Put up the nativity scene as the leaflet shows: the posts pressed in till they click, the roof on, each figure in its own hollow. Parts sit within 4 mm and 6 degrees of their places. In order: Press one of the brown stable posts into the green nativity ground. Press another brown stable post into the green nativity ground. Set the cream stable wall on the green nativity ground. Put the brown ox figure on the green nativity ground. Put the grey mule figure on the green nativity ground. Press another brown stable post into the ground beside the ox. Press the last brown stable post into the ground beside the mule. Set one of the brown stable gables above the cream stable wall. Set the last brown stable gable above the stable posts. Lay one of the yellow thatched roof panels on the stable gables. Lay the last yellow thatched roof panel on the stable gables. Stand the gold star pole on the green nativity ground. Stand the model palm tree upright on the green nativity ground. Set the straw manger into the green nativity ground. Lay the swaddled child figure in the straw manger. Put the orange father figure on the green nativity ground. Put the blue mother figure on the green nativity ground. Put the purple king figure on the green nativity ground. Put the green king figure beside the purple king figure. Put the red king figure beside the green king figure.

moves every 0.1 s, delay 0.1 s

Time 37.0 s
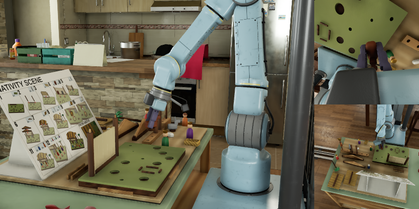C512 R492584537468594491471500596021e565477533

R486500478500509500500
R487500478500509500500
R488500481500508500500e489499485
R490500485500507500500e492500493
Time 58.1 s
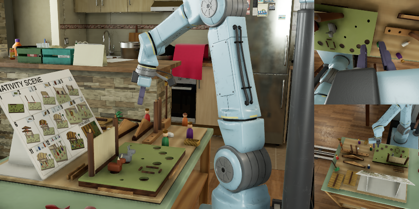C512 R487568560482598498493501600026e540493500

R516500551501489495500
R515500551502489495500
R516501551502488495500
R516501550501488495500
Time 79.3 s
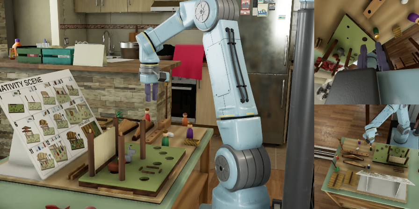C512 R493568572500600499580500560019e539495506

R491503551501532500500
R491506551500532500500
R491516547500530500500
R491527544500528501500
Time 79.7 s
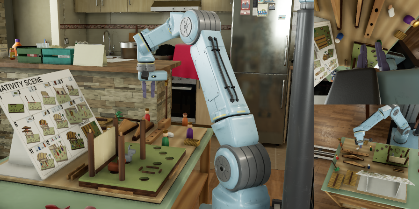C512 R489570594500600500599500515019e531504523

R492536541500526501500
R493539536500522500500
R494536526501517500500
R495532518501512500500
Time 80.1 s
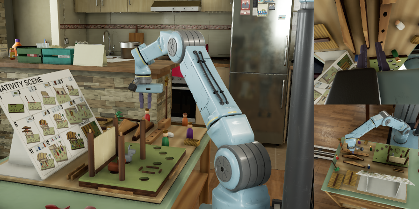C512 R486586611500600499598500478019e522519539

R498521509500506501500
R499510503
hold
hold
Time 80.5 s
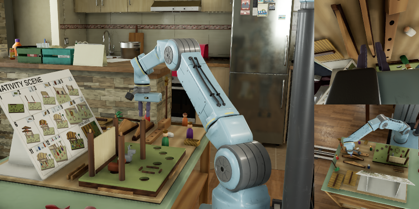C512 R485594615499600499595500470019e520525544

R500500500
hold
R500501500
R501504499501500499500
R501508498
R500513498
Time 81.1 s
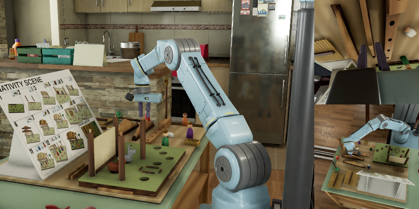C512 R485594615500600500595500470019e520525543

R501516500
R501516500
R501514500
R501509500
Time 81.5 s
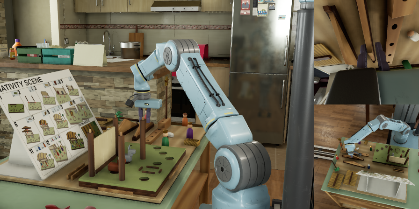C512 R485601614500600500596500470019e519526544

R502504500
hold
hold
R500500500500500500481
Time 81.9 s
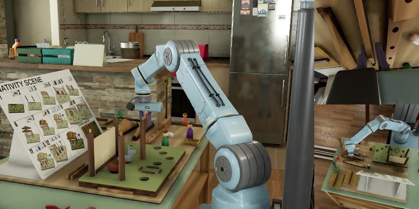C512 R486603614500600500596500470019e519526545

hold
hold
hold
hold
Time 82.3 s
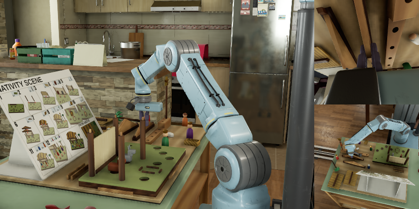C512 R486603614500600500596500470009e519526545

R500496500
R500489499
R499475494e505490493
R497462488
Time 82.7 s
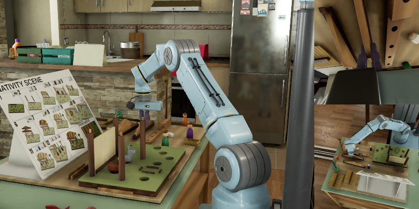C512 R486601614500600500595500470009e520526544

R495455479
R492457471
R491459464
R491461461
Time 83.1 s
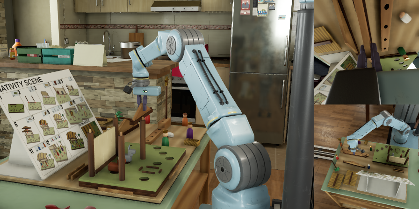C512 R483581603500600500596500470009e522513531

R490462461
R490464459
R489470455
R488477452
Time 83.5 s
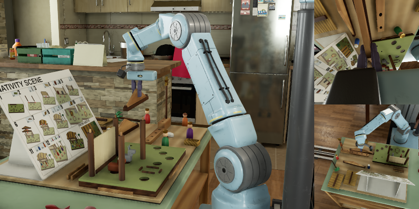C512 R479565586500600501595500470009e525503516

R487487449
R487495447
R486499446
R486500446
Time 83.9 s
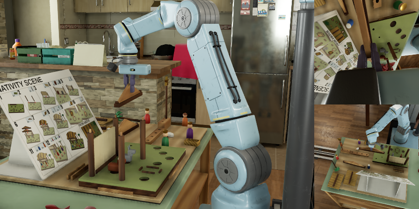C512 R474560566500600500595500470009e527497505

R487500448
R487499447
R487499446
R487500446
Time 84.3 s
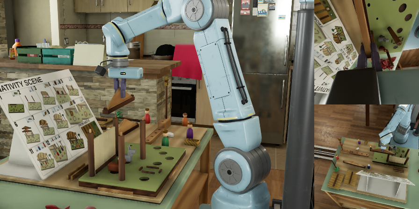C512 R468560539500600501595500470009e532492490

R487500448499500500500
R488500453
R490501462
R493503472
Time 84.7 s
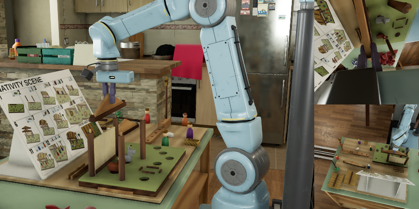C512 R463560520500600500595500470009e534491485

R496504484
R498505493
R499504498
R500502499
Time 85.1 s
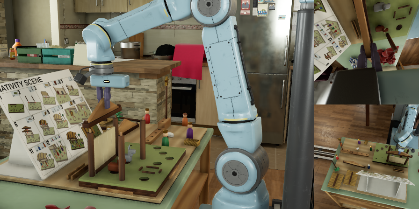C512 R461562511500600500595500470009e534491483

hold
R500500500
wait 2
R500501501
R500503501501500500500
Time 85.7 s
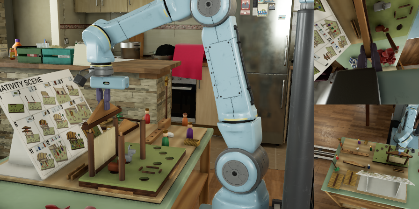C512 R461563511500600500595500470009e534491483

R500504501
R500504500
R500505500
R500505500
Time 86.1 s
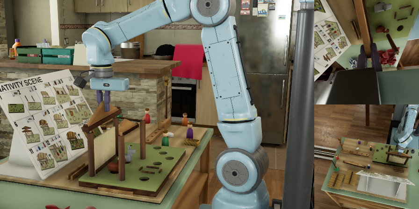C512 R461564511500600501595500470009e534491483

R500505500
R500505500
hold
hold
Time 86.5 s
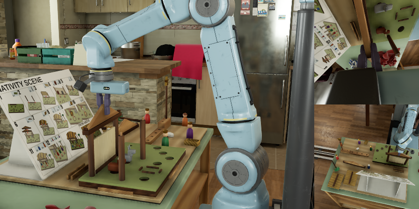C512 R461566511500600501595500470009e533491483

R500502500
hold
hold
R500501500
R500501500500500500510
R500500500
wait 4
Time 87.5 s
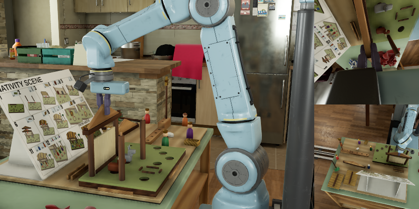C512 R461566511500600501595500470017e533491483

hold
hold
hold
R498499500
R497498501
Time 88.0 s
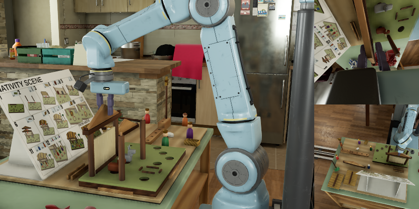C512 R461566511500600501595500470019e533491483

R498494501
R500488501
R500480502
R500476506
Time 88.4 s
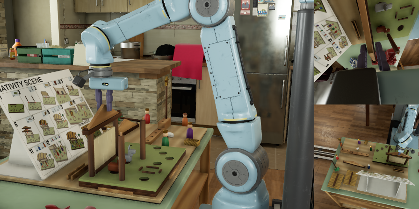C512 R460562512500600501595500470019e533491483

R502482516
R503491527499501500500
R502498534
R502500535500501500500
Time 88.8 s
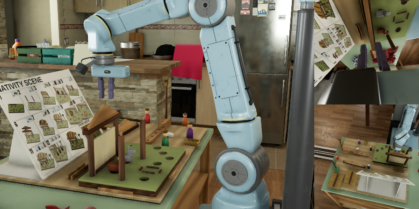C512 R461556522500600499595500469019e532491486

R502500524500501500500e496503512
R501500513
R500500505
R500500501
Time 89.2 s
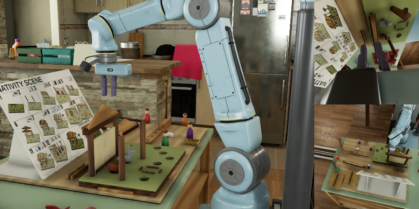C512 R461556530500600499595500469019e531492490

hold
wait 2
B500494500
B500484500
B500473500
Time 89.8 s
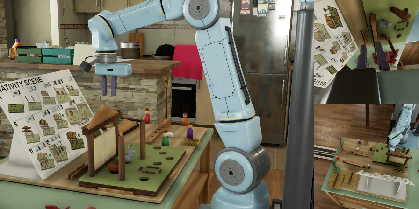C512 R462556531500600500595500469019e532492493

B500463500
B500455500
B500448500
B500442499
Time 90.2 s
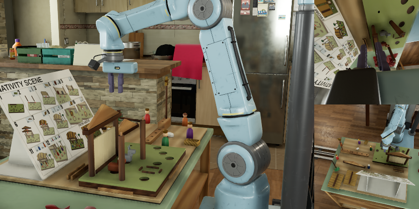C512 R467556548500600500595500469019e538492511

B500438499
B500437500
B500438500
B500441500
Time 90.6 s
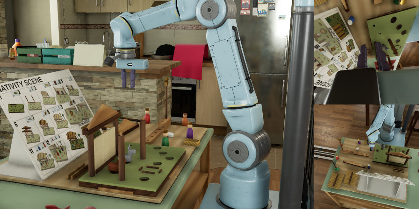C512 R475556574500600499595500469019e546492537

B500444500
B501450500
B501458500
B499467500
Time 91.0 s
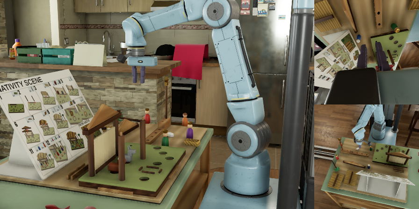C512 R482556595500600499595500469019e551492555

B499478500
B501488500
hold
hold
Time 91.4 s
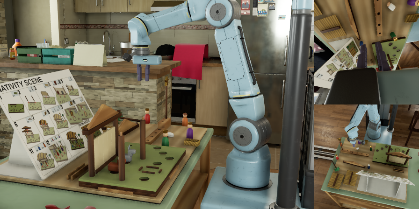C512 R485556605500600499595500469019e554492565

hold
hold
hold
hold
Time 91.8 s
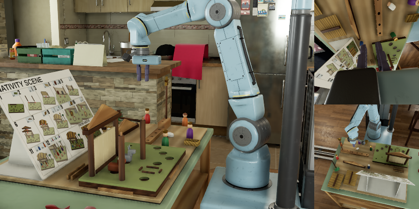C512 R485556605500600499595500469019e554492565

hold
R499498500
R497497501
R493500503500501500500
R489505505
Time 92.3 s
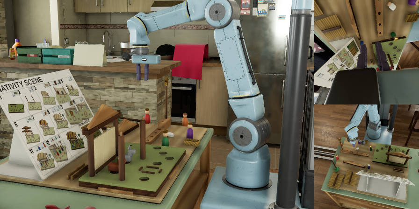C512 R484555605500600500595500468019e554493565

R485518506500501500500
R482531507500502500500
R482541508500502500500
R482546508500502500500
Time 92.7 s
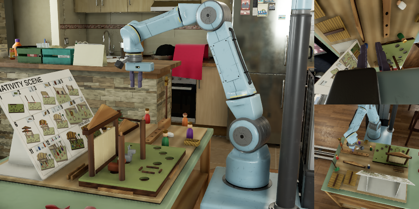C512 R476567609500600499594499466019e545496571

R483547507500502500500
R483546506500502500500
R487538506
R490529505500501501500
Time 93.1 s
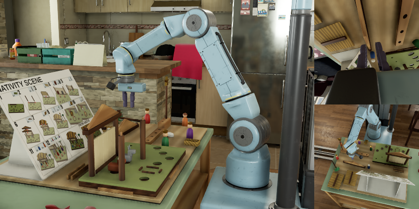C512 R469585611501600499593499463019e537501576

R494518503
R497509501
hold
hold
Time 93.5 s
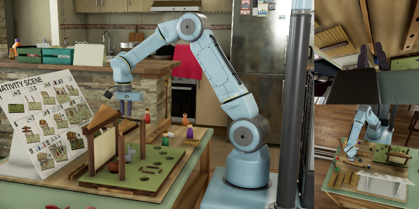C512 R467592612500600499593500463019e532505579

hold
R500505499
R500510498501500499500
R500516498
R500519499500500500500
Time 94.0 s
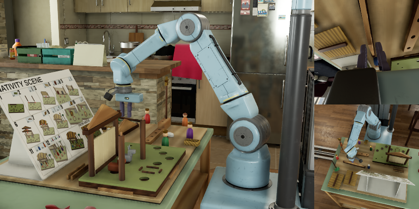C512 R467595612501600500593499463019e530506579

R500519500
R501515500
R501510499
R502505499
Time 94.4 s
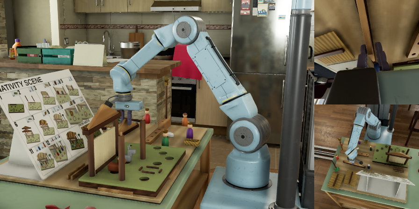C512 R467602612501600500593499463019e528507580

hold
hold
R500500500500500500481
hold
